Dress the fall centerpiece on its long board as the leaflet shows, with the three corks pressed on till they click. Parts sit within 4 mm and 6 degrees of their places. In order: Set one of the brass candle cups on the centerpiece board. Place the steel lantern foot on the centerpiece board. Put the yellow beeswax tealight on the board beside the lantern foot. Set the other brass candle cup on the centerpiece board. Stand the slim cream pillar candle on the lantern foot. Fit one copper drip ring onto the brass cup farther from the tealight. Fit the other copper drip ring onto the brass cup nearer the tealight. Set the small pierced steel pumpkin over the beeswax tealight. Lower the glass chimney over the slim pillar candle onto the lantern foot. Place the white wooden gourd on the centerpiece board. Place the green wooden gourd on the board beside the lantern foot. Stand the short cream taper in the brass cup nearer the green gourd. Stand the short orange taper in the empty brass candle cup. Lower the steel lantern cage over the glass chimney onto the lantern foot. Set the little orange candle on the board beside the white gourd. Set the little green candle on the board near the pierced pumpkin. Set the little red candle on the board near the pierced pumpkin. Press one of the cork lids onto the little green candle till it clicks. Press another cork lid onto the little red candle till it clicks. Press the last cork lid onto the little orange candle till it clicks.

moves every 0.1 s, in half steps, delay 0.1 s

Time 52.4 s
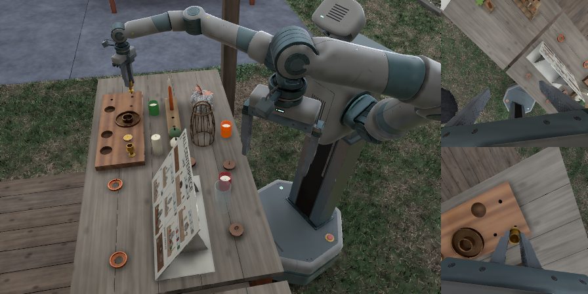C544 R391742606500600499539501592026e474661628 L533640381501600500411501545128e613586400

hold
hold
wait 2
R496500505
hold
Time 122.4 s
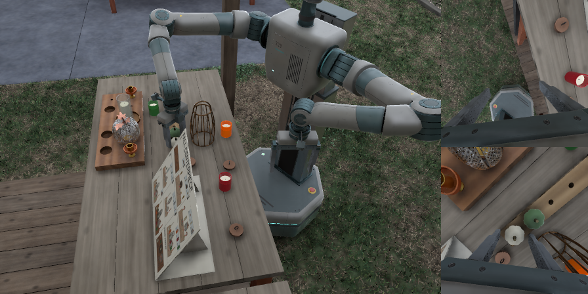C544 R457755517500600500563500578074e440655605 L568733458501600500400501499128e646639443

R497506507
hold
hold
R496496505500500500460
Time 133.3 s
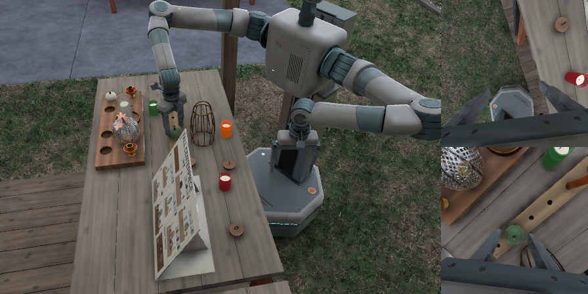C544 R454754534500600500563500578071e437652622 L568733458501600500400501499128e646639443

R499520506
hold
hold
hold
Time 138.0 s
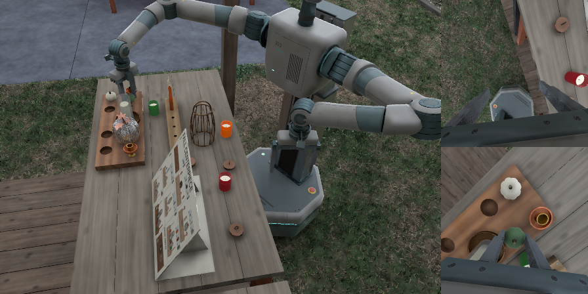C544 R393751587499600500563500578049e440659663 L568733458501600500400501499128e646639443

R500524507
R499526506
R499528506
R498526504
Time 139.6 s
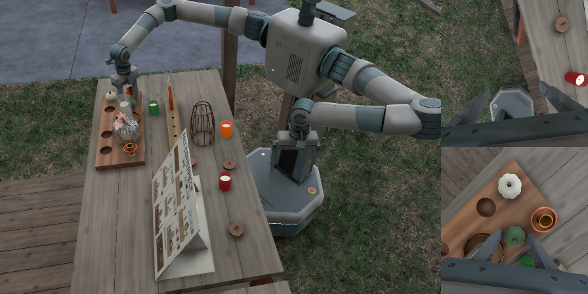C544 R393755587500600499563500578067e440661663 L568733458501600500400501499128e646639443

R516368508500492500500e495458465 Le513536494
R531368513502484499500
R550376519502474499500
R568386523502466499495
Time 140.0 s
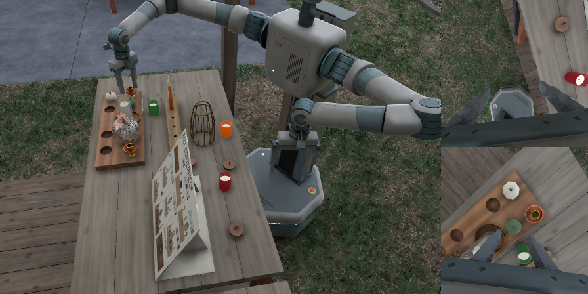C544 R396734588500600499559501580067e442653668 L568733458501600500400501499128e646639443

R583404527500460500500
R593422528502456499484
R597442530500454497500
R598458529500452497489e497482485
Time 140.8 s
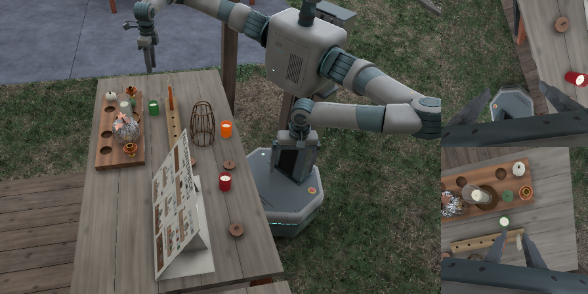C544 R426712595499600500513501599040e451651686 L568733458501600500400501499128e646639443

R571522521500466497500
R554530518500474497500
R531528513500484497500
R514520510
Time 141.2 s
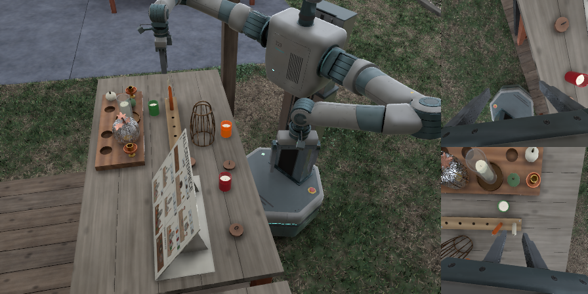C544 R439716598499600500492500600040e454655691 L568733458501600500400501499128e646639443

R502510506
hold
hold
hold
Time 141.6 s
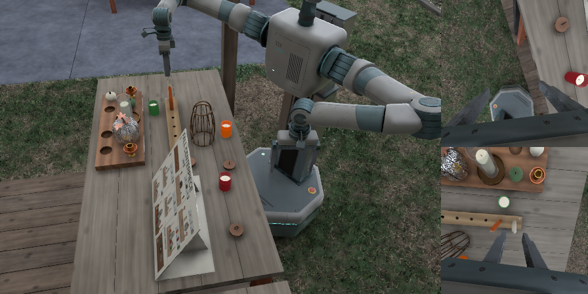C544 R441719599500600500489500599040e454656692 L568733458501600500400501499128e646639443

hold
hold
hold
R495494506
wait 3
R498532504
R497568502e459490428
R498592504
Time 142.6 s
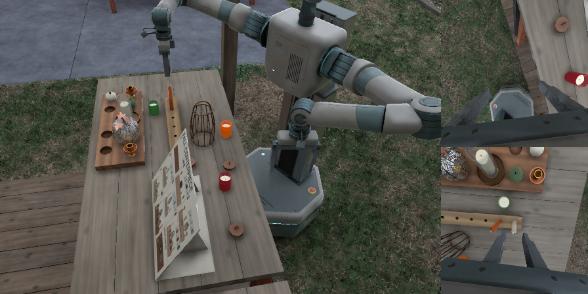C544 R441720598500600500489500599040e454656692 L568733458501600500400501499128e646639443

R496588505
R496570505
R497552507
R498530504
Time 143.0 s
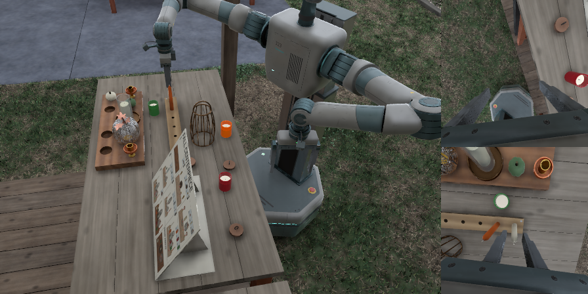C544 R441736598501600500489500599040e453659691 L568733458501600500400501499128e646639443

R496514505
hold
hold
hold
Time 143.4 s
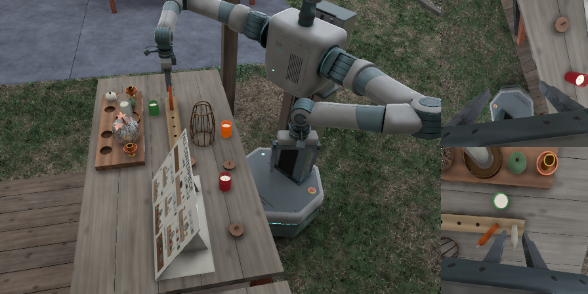C544 R441740598500600500489500599040e453661691 L568733458501600500400501499128e646639443

R496496505500500500460
hold
hold
hold
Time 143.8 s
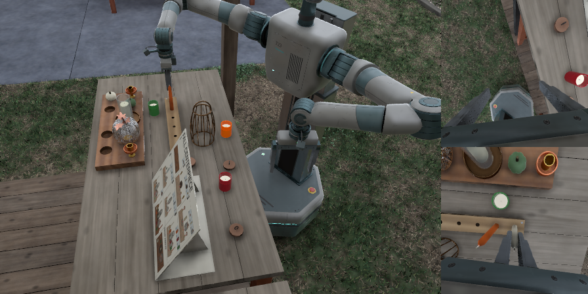C544 R441740598500600500488500599015e453661691 L568733458501600500400501499128e646639443

R497484507
R497462507
R495430506
R490402507e467456435
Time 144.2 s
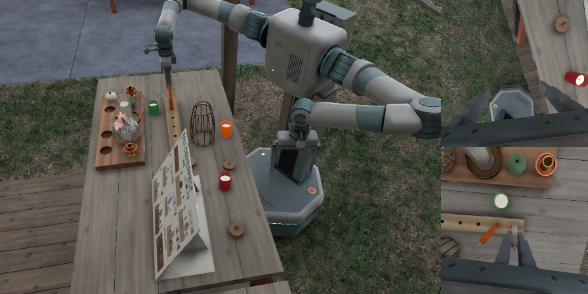C544 R441737598500600500488500599015e453660691 L568733458501600500400501499128e646639443

R474386508e467448435
R452388512e466444431
R425400516
R406418520
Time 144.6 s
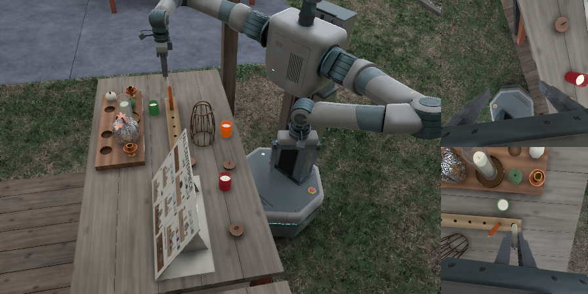C544 R437720599500600499488501599015e454656692 L568733458501600500400501499128e646639443

R391436523
R382454524
R378470525
R375484524
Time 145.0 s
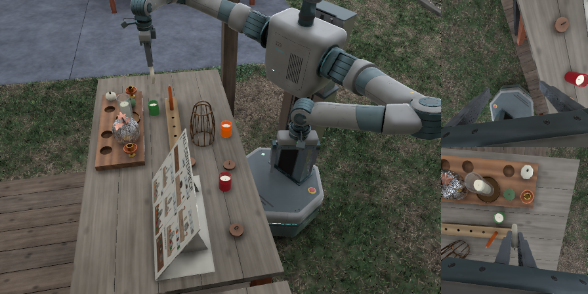C544 R419710602502600499488501599015e453653689 L568733458501600500400501499128e646639443

R378496525
R384510523e458476409
R400520521
R422530518
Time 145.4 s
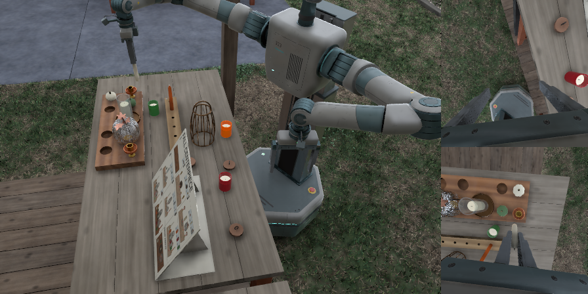C544 R399709605502600499488501599015e449651683 L568733458501600500400501499128e646639443

R448530512
R471524508
R487516506
hold
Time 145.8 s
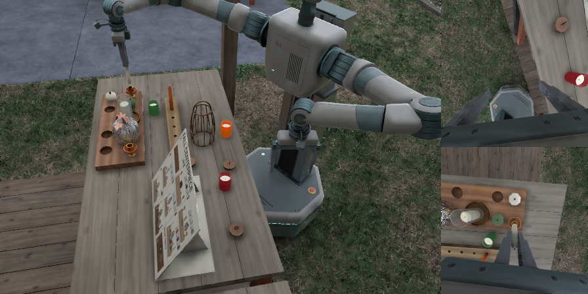C544 R391714607501600500488500599015e447651679 L568733458501600500400501499128e646639443

hold
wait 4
R498498504
hold
hold
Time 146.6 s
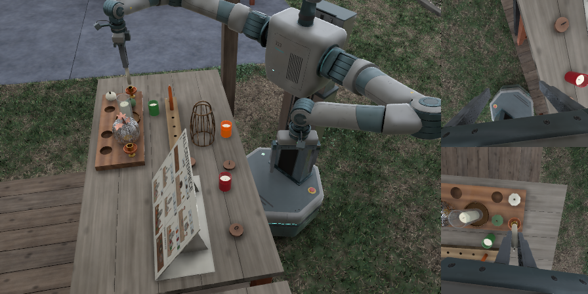C544 R391715607500600500489500599015e447651679 L568733458501600500400501499128e646639443

hold
R500512503
R500526503
R498532504
R498530504
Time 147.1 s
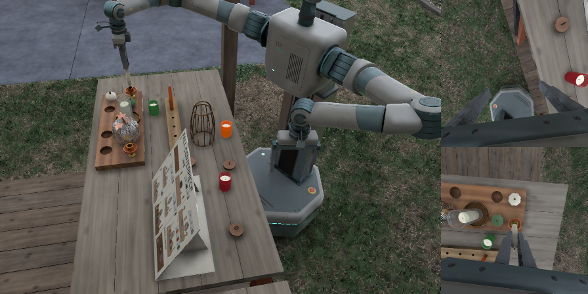C544 R391718607500600500489500599015e447652679 L568733458501600500400501499128e646639443

R498526504
R499526506
R499524506
R499522506
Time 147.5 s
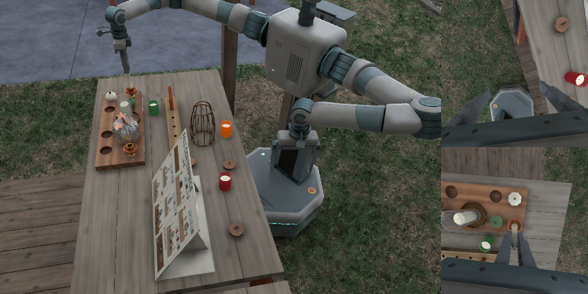C544 R391723606500600500489500599015e447654679 L568733458501600500400501499128e646639443

R498516504
hold
hold
hold
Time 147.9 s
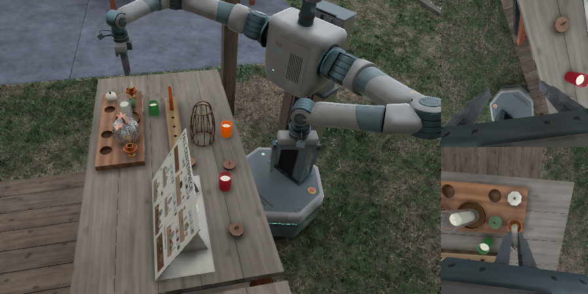C544 R391726607500600500489500599015e447655679 L568733458500600500400500499128e646639443

R496500505499500498518
hold
hold
hold
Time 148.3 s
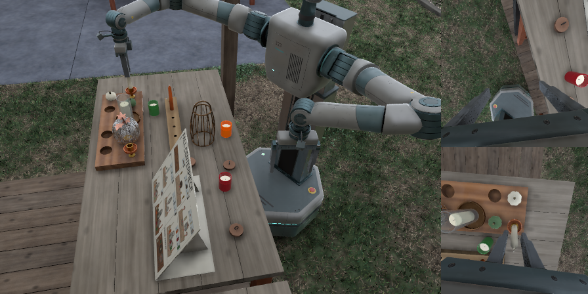C544 R391727607501600500489500599033e447655679 L568733458501600500400501499128e646639443

R500480503
R500456503
R498422504e481464445
R496390505
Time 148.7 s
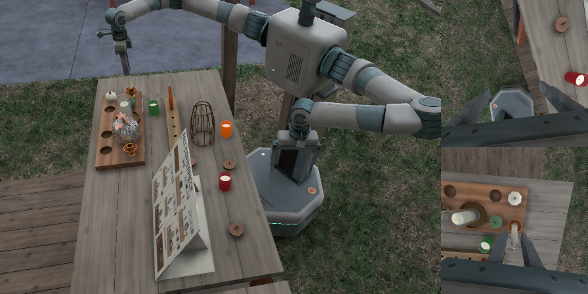C544 R391723607501600500489501599033e447655679 L568733458501600500400501499128e646639443

R506372501
R523370494500498500500
R549392480501494502500
R581422465503488500500
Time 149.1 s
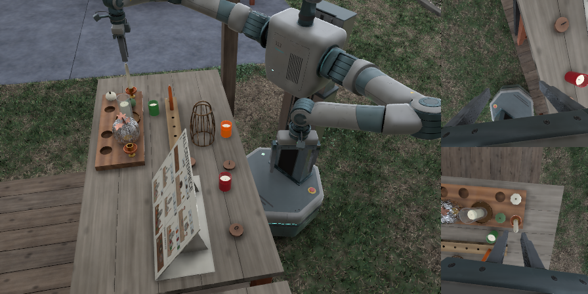C544 R394703605500600499488501599033e448648679 L568733458501600500400501499128e646639443

R607454454502484499503e487466453
R621478449500482497500e485470452
R625498449499482498500
R627514447499482498500
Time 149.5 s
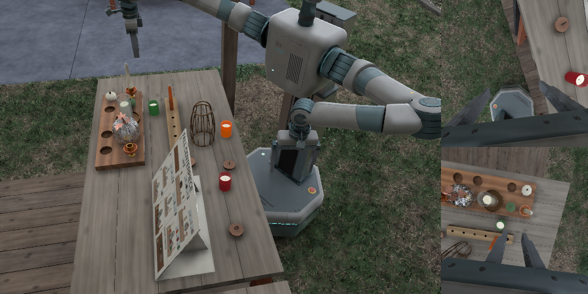C544 R411695597500600500479500598036e449645680 L568733458501600500400501499128e646639443

R622530448499482498504
R619546450500484497500
R608562456499486496500e466486417
R591576463498488497500e465490412
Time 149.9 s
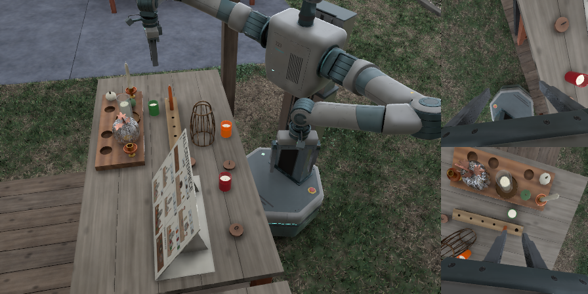C544 R432701587499600501469499595040e449645679 L568733458501600500400501499128e646639443

R569580473498490497500
R544576486
R524560496499496498500
R508540501499498498500
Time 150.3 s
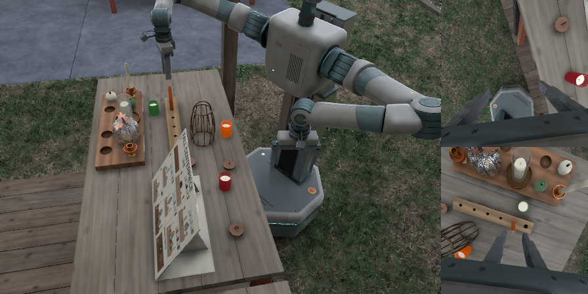C544 R444715582499600500464499593040e447647677 L568733458501600500400501499128e646639443

R502522503
hold
hold
hold
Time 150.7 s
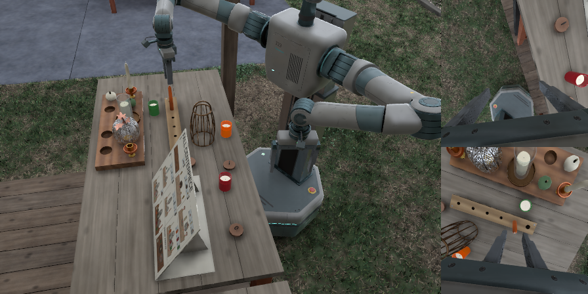C544 R445719582500600500464500593040e447649676 L568733458501600500400501499128e646639443

hold
hold
hold
R495494506
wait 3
R497532507
R497568507
R499592508e465518419
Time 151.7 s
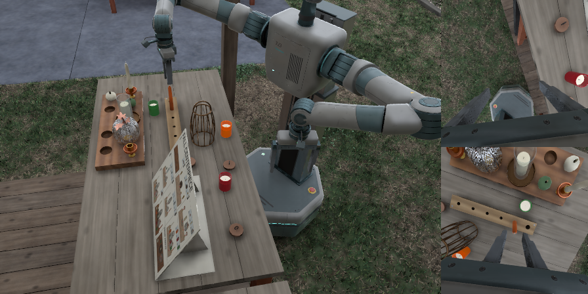C544 R444720582500600500464500593040e447649677 L568733458501600500400501499128e646639443

R496590508
R496572505
R496552505
R498530504
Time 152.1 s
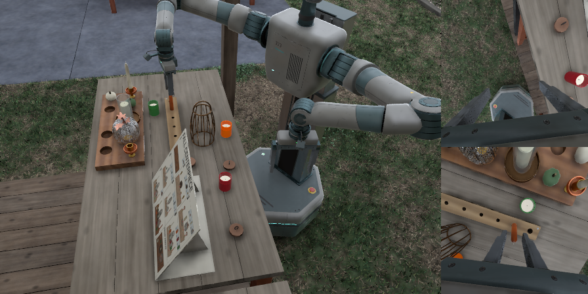C544 R444736582500600500464500593040e445654676 L568733458501600500400501499128e646639443

R497514507
hold
hold
hold
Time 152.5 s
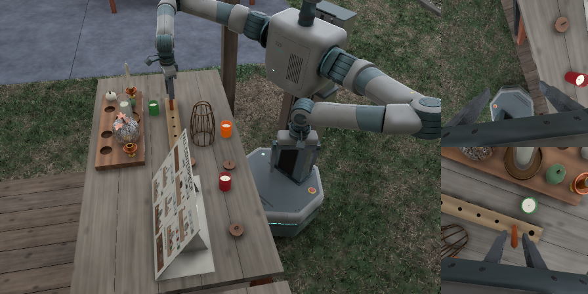C544 R445740582500600500464500593040e445656675 L568733458501600500400501499128e646639443

R496494505500500500460
hold
hold
hold
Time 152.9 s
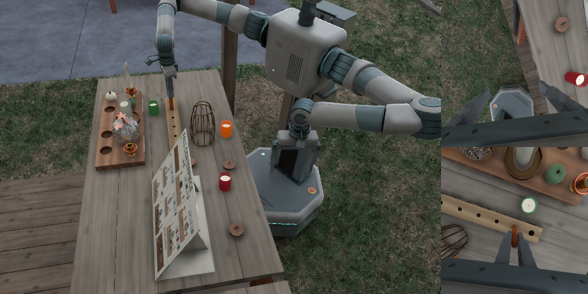C544 R445740582500600500464500593015e445656675 L568733458501600500400501499128e646639443

R496492505
R496470505
R496444505
R493408500e478456427
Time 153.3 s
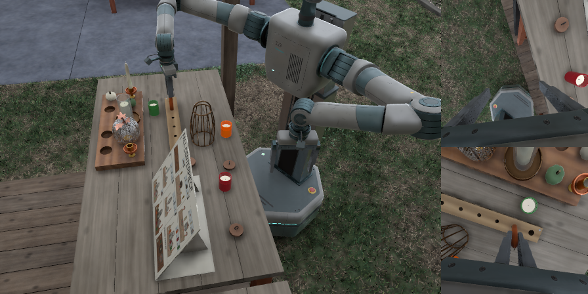C544 R444738582500600500463500593015e445655675 L568733458501600500400501499128e646639443

R491386491
R479378466
R470388440
R459406417
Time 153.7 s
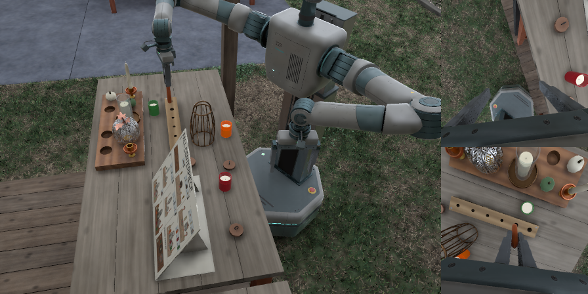C544 R443720578500600500464500593015e446649674 L568733458501600500400501499128e646639443

R454422403e465440322
R451436392e471448313
R449446389e477456308
R448456385e484470303
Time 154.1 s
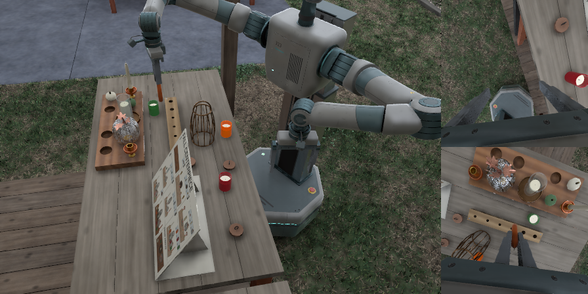C544 R435708561501600500464500593015e442640658 L568733458501600500400501499128e646639443

R447464383e492480300
R446474381e499492293
R445478380e508500289
R444484378e517514285
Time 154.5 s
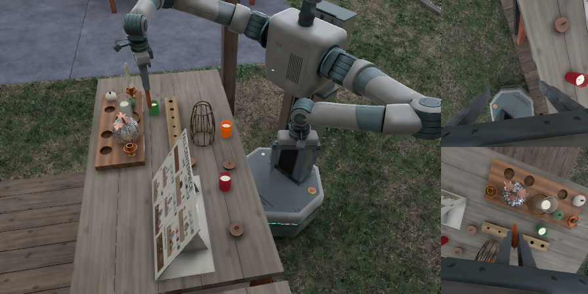C544 R426702540501600501464500593015e441635636 L568733458501600499400501499128e646639443

R443490381e528522280
R446500384e541534276
R447510390
R454530403
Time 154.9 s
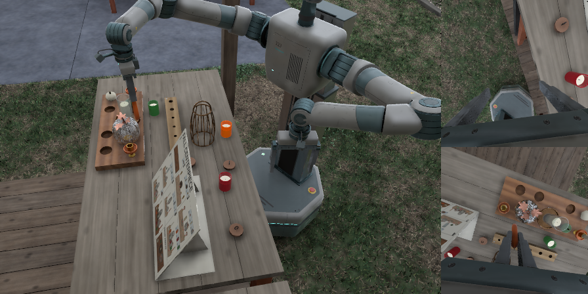C544 R417701519501600501464500593015e443634612 L568733458501600499400501499128e646639443

R462552419500500503500
R480566443500498503500
R491568467
R499552488
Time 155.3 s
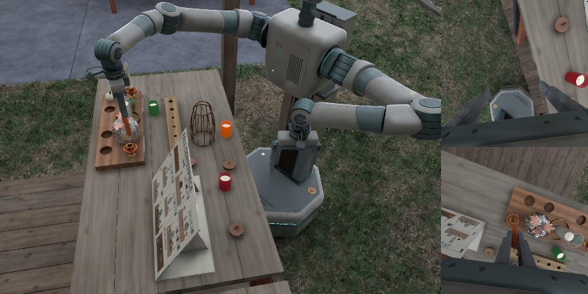C544 R412709504501600501463500593015e448640591 L568733458501600500400501499128e646639443

R501534502500498500500
R511520505
hold
hold
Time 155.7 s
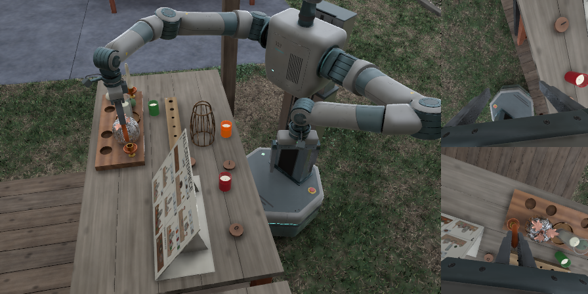C544 R409715503501600500465500594015e448644588 L568733458501600499400501499128e646639443

hold
hold
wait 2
R522504504
R526506502
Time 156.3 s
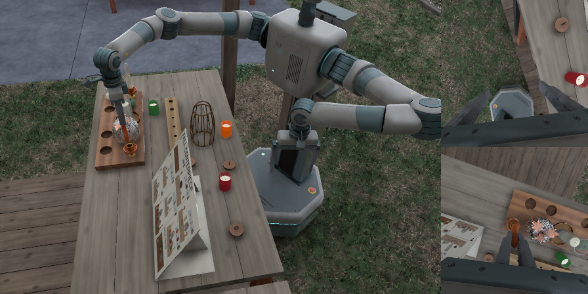C544 R409715503500600500465500594015e448645588 L568733458501600500400501499128e646639443

R527506500
R528506502
R526506502
R522504504
